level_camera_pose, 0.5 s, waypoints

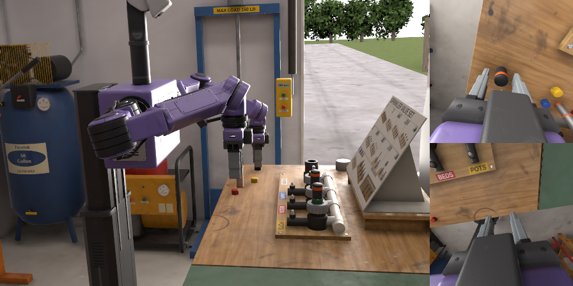R 41 369 1214, 0 100 0, -15 0 -99, 39. L 151 527 1850, 0 100 0, 2 0 -100, 52. Base. Camera 553, -1 23 97, 100 4 0
R510592553500600500485500401039 L538632713500600500502500400052 B500500500

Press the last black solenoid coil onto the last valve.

L538633713500600500502500400012
